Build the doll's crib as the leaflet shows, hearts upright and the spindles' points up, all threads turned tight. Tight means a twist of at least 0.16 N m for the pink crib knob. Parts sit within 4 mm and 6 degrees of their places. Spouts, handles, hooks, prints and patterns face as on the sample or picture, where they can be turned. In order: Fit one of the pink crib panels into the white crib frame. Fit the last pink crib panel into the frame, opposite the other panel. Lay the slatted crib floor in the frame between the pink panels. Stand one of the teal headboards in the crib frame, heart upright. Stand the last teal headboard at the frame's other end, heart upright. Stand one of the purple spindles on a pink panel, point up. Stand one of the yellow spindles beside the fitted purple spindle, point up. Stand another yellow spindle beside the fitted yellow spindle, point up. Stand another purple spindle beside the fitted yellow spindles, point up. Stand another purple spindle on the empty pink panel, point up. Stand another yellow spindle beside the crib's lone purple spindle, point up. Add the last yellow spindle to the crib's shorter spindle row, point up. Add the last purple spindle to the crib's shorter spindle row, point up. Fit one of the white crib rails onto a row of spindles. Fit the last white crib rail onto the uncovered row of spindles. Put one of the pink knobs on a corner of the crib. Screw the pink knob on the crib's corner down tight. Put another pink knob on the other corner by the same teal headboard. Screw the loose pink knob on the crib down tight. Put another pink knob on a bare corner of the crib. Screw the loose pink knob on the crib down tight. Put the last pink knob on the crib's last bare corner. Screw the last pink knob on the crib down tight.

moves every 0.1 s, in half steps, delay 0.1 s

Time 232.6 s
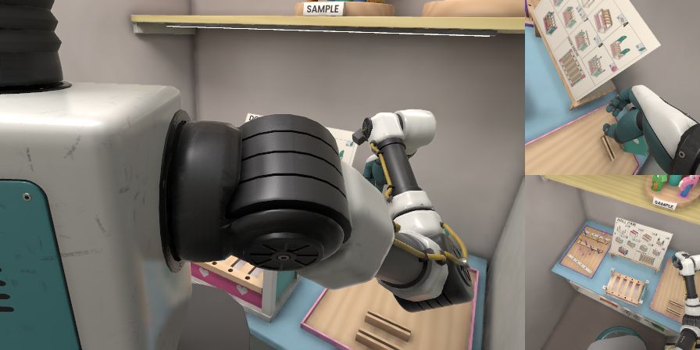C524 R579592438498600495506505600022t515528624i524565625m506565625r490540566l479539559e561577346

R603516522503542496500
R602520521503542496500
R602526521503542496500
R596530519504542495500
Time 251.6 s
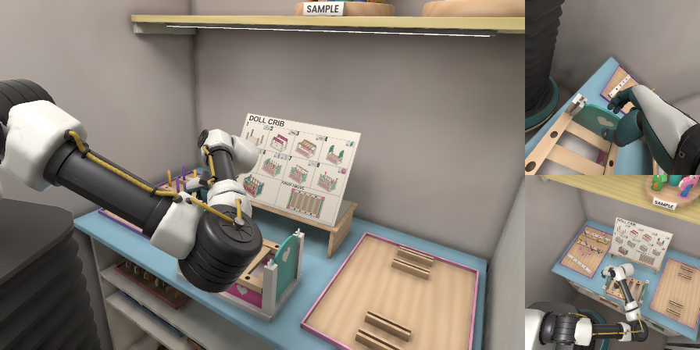C524 R462611438495600504413493549036t515521624i523572626m506572625r490540566l479539559e486571348

hold
R497488500
R496466501
R495444518500506500500
R489434545498514501500
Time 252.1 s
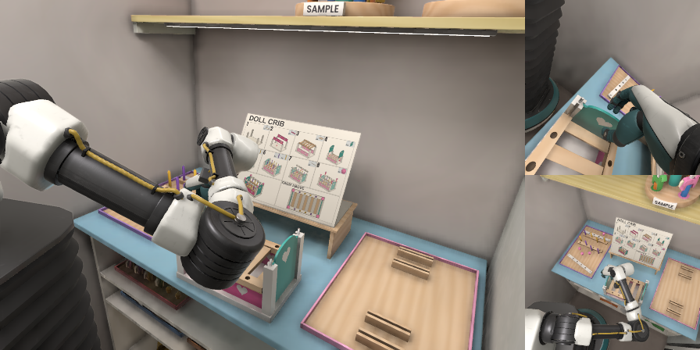C524 R462607439495600504413493549036t515521624i523572626m506572625r490540566l479539559e488567349

R483446571497520503500
R477470589497524505500
R475494596497528505500
R472508604497530503500
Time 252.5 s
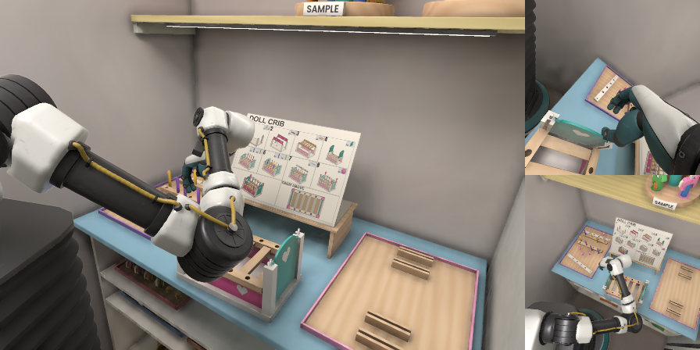C524 R459598452493600504421492561036t515521624i523572626m506572625r490540566l479539559e475585368

R469516610497532503500
R463522612497534503500
R462526611497534500500
R460528609497534497500
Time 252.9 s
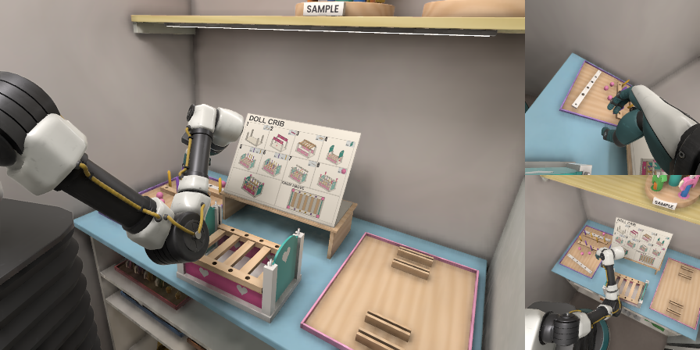C524 R453601474490600503437492577036t515521624i523572626m506572625r490540566l479539559e451595393

R459530608499534496500
R456534605498536494500
R454538605498536491500
R452540603498536491500
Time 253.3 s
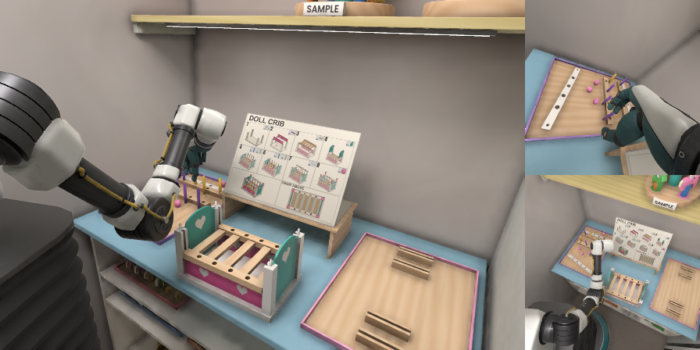C524 R445606495493600502456495590036t515521624i523572626m506572625r490540566l479539559e431592409

R454542599498536491500
R459544589498534491500
R464544574498528491500
R475542551499520493500
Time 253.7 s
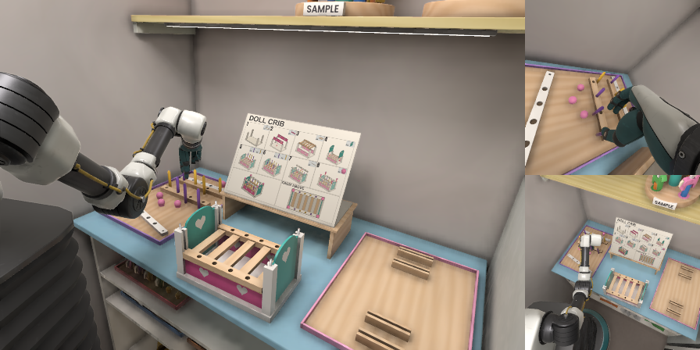C524 R436614513497600500477499597036t515521624i523572626m506572625r490540566l479539559e418584419

R485538532500514494500
R496528514
hold
hold
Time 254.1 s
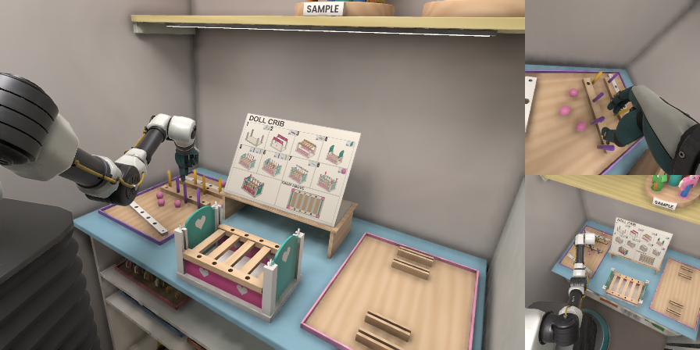C524 R433619520500600500485500599036t515521624i523572626m506572625r490540566l479539559e416582421

hold
R499502498
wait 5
R500502497
hold
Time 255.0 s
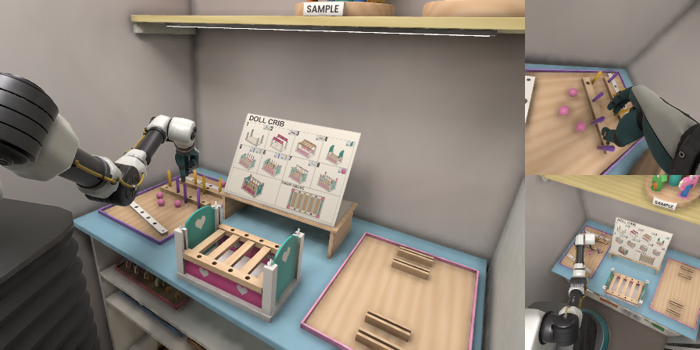C524 R434620520500600500485500599036t515521624i523572626m506572625r490540566l479539559e416582421

hold
hold
R497516503
R495530507
R495542510
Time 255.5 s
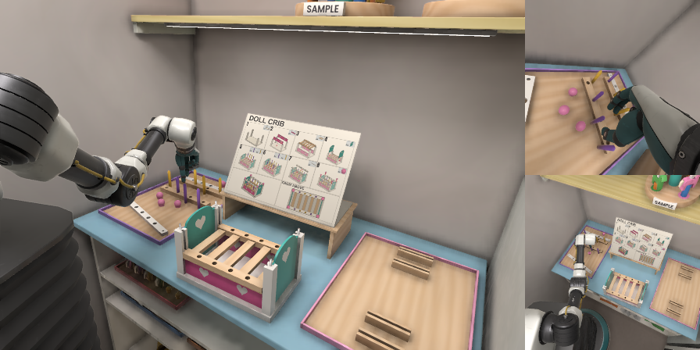C524 R434621520500600500485500599036t515521624i523572626m506572625r490540566l479539559e416582421

R495542507
R497540503
R499532498
R499520498
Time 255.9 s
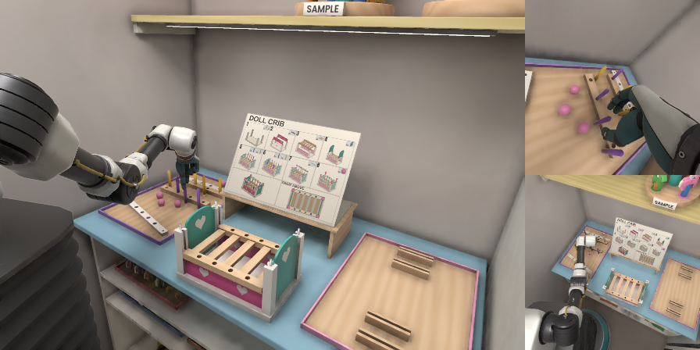C524 R433629521500600500485500599036t515521624i523572626m506572625r490540566l479539559e416582422

hold
hold
hold
Rt500504500i500494499m500496500
hold
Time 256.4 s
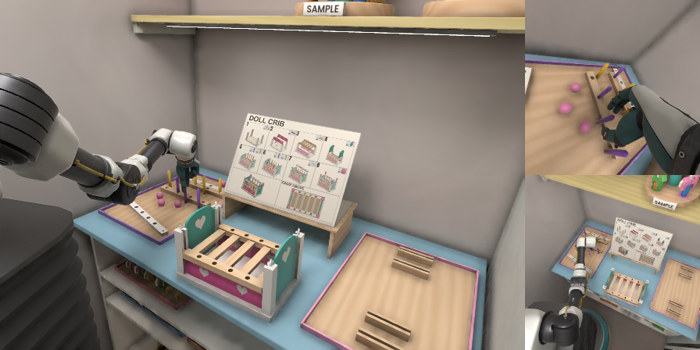C524 R433631521500600500485500599036t515521624i523572626m506572625r490540566l479539559e416582422

Rt500504500i500495500m500496500
Rt500503500i500496500m500496500
Rt500503500m500496500
Rt499503500i500495500m500496500
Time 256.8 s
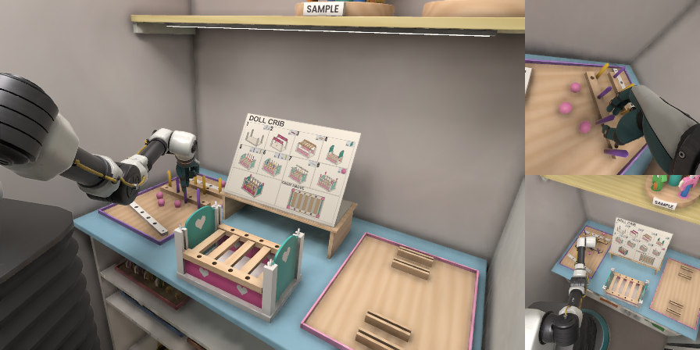C524 R433631521500600500485500599026t516526624i523565625m506567625r490540566l479539559e416582422

Rt499504500m500495500
Ri500496500m500496500
Rt500504500i500495500m500495500
Rt500504500m500495500
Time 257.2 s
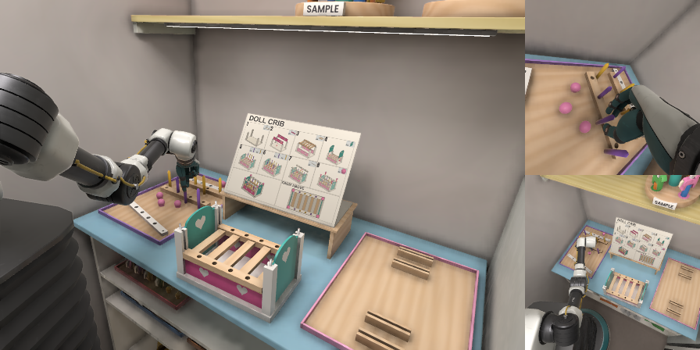C524 R433631521500600500485500599017t515530624i523561625m506561625r490540566l479539559e416582422

Rt500504500i500495500m500495500
Rt500504500i500495500m500495500
Rt500504500i500495500m500495500
Rt500504500i500495500m500495500
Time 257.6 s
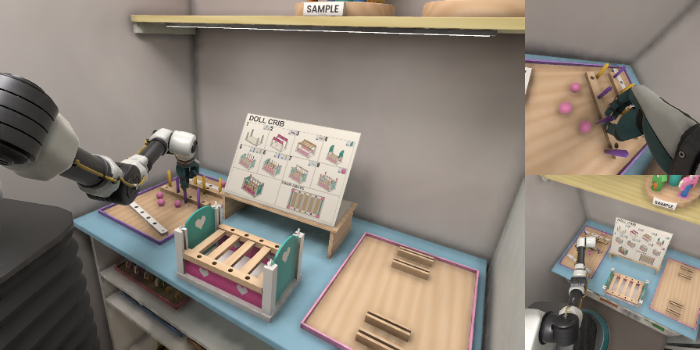C524 R433631521500600500485500599007t515534624i524555626m506556625r490540566l479539559e416582422

Rt500501500i500498500m500499500
Rt501504499i499498499m500499499r500500499l500500499
Rr500500497l500500498
Rt501507498i499497499m500497499
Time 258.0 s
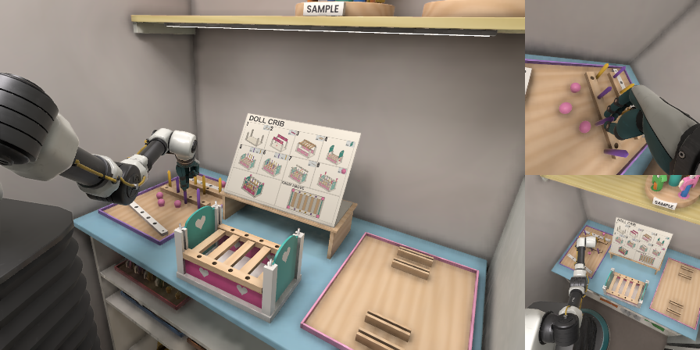C524 R433631521500600500485500599005t515534625i524554626m506554626r490540565l479539559e416582422

Ri500496499r500500497l501500497
hold
hold
Rt500505499r500501498l500501499
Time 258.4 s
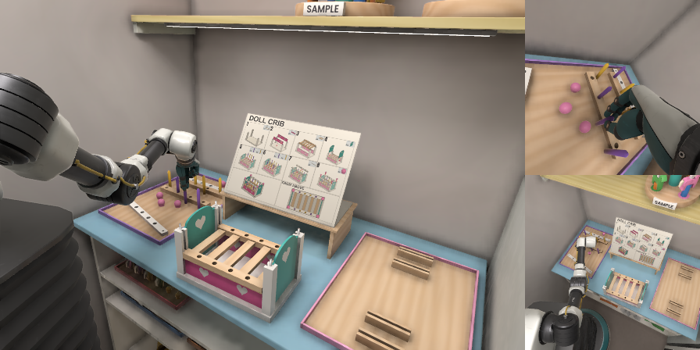C524 R433631521500600500485500599004t515535624i524553626m506554626r490540562l479539556e416582422

hold
hold
hold
hold
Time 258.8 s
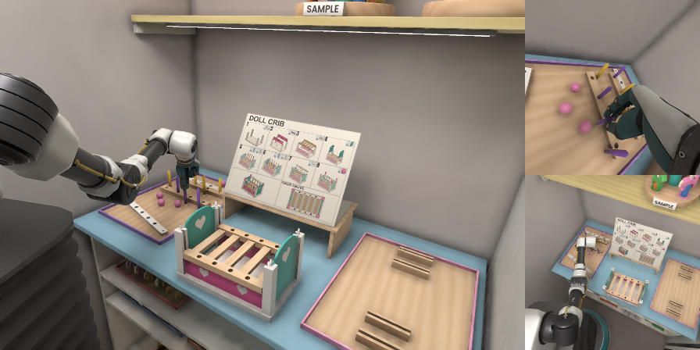C524 R433631521500600500485500599004t515535625i524553626m506554626r490541560l479540555e416582422

R499490498
R499470498
R502442493500502500500
R508418482500504500500
R522410462503510500500
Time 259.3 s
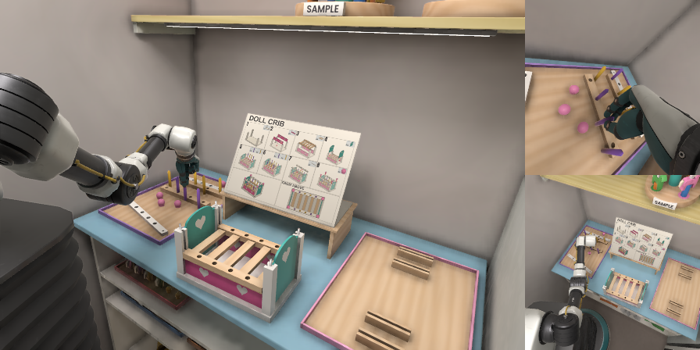C524 R434623520500600500486500599004t515535625i524553626m506554626r490541560l479540555e416582421

R538414440503516500500
R553430421503522500500
R561444412503524500500
R567460407503526500500
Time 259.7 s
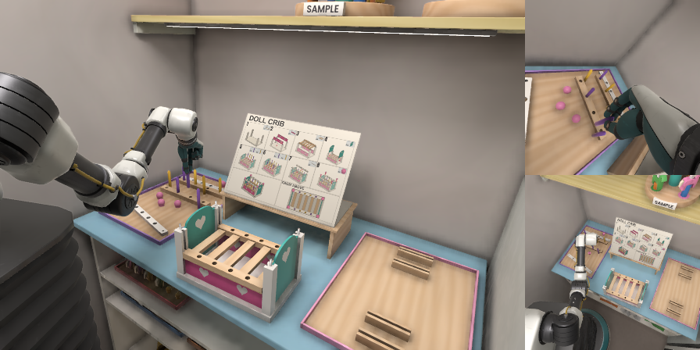C524 R442607509500600503497497600004t515535625i524553626m506554626r490541560l479540555e418590414

R571466405503526500500
R575474407503526500500
R578476410503526500500
R582482412502526499500
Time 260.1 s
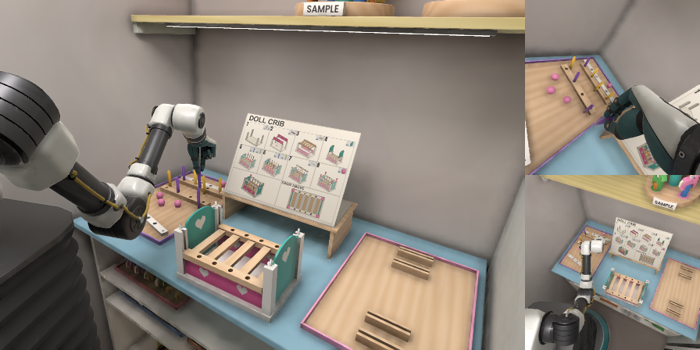C524 R456601491501600506514494599004t515535625i524553626m506554626r490541560l479540555e428598403

R582484412500524500500
R578490410497524500500
R573496404496526501500
R562504398496530501500
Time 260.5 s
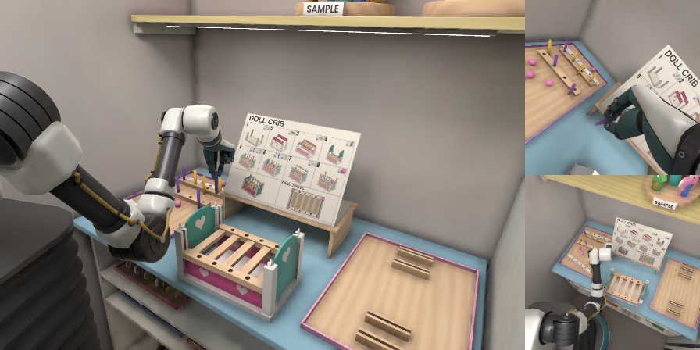C524 R472597474502600505531494595004t515535625i524553626m506554626r490541560l479540555e446601387

R552514393494532502500
R536522399494530502500
R525528414494526502500
R513530438496518501500
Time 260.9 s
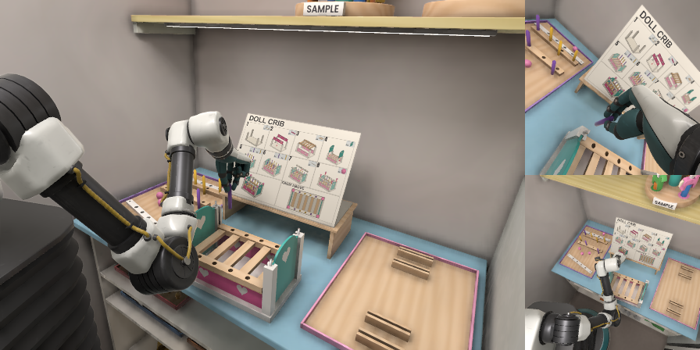C524 R481600454501600502549498587004t515535625i524553626m506554626r490541560l479540555e462597363

R507528462497512503500
R503526479498506501500
R501526489498504501500
R500522494
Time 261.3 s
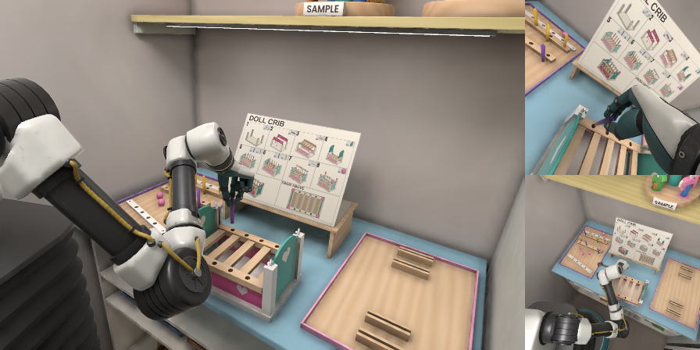C524 R483605446500600500556500583004t515535625i524553626m506554626r490541560l479540555e466595354

R499514498
hold
hold
hold
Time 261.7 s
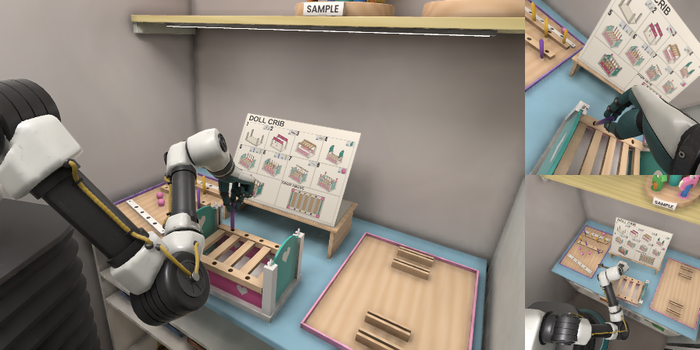C524 R483608446500600500556500583004t515535625i524553626m506554626r490541560l479540555e465595353

hold
Rt501506499m500496498
hold
hold
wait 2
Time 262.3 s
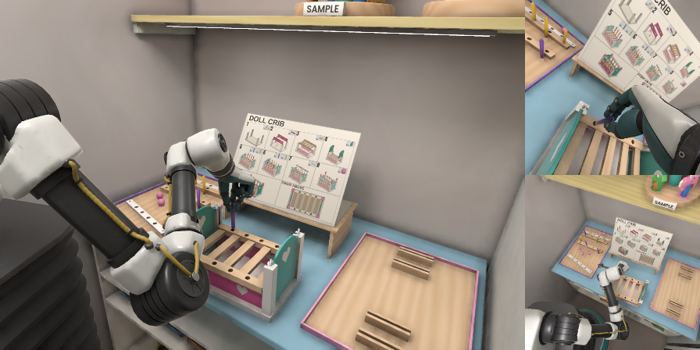C524 R483608446500600500556500583003t516535625i524553626m507554626r490541560l479540555e465595353

R497502503
hold
hold
hold
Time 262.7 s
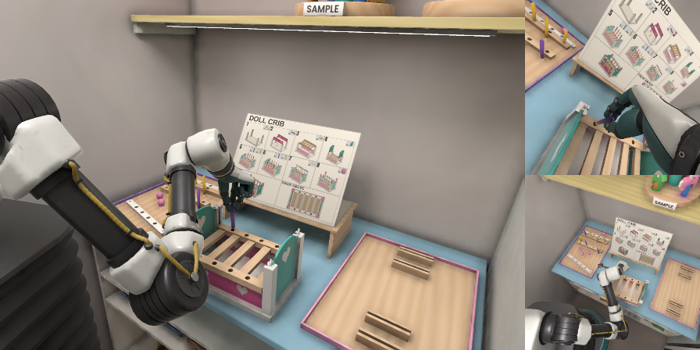C524 R483608446500600500556500583003t516535625i524553626m507554626r490541560l479540555e465596354

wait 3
R500506503498500501500
R498512504495500504500
R498516504
R498516501
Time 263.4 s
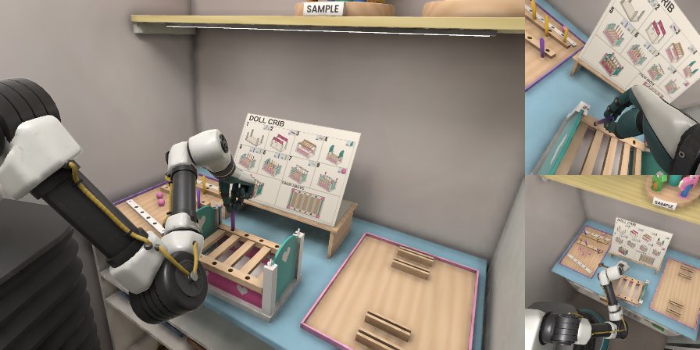C524 R483609446498600498556503583003t516535625i524553626m507554626r490541560l479540555e464597355

R498518501
R498520501
R497516500
R499508498499500498500
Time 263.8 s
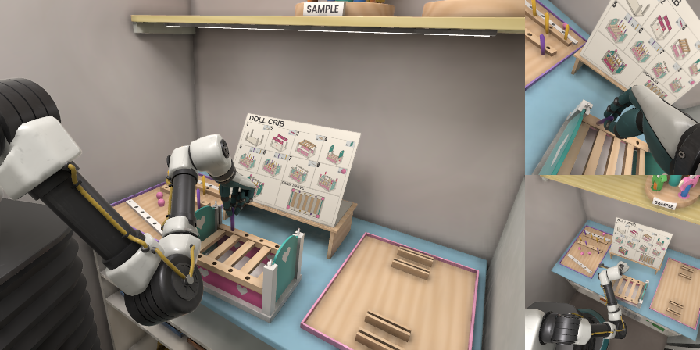C524 R483613447498600498556503583003t516535625i524553626m507553626r490541560l479540555e462598355

hold
hold
hold
Rt500503499i499498499m500499499
Rt500499500i500499500m500499500
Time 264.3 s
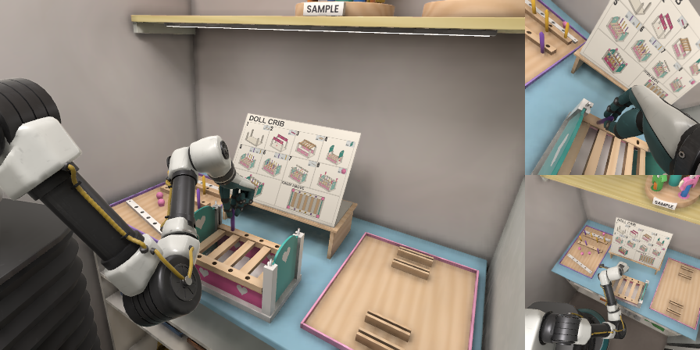C524 R483613446498600497556503583003t516535625i524553626m507554626r490541560l479540555e461598355

Rt500498500i500502500m500502500
Rt500496500i500504500m500504500
Rt500491499i500513499m500512499r500500501l500500501
Rt500485499i500519499m500520499r500500502l500500502
